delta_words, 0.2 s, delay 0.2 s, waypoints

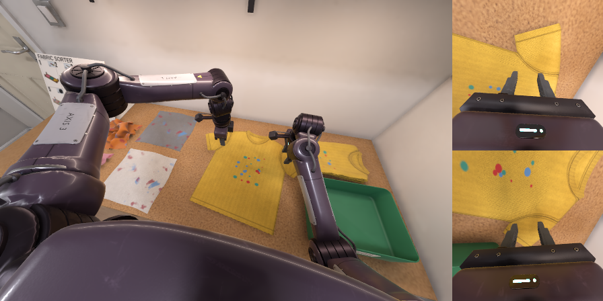R 252 527 352, 4 99 14, 4 -14 99, 42. L -12 527 449, 4 99 14, 13 -14 98, 42. Base. Camera 599, 0 81 59, 100 0 0

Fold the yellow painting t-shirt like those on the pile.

R right 10 down 8 away 29 tipnear 3 cw 7 tipleft 1 L right 13 down 8 away 30 tipnear 3 cw 5 tipleft 1 B499500500
